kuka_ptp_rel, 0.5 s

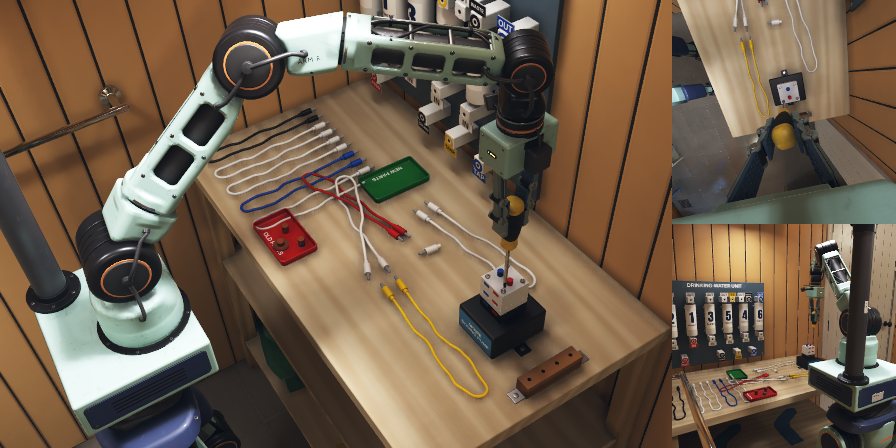R joints 6 39 -28 67 18 79 54, 576 -223 1164, 0 1 -100, 100 5 0, 28. Torso joints 443. Base. Camera -26 -881 2037, 30 65 -70, 86 -50 -9

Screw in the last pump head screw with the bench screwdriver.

PTP_REL {A1 6.88, A2 -1.19, A3 12.30, A4 -0.89, A5 -7.88, A6 -0.26, A7 -54.80}
GRIP(0.0)
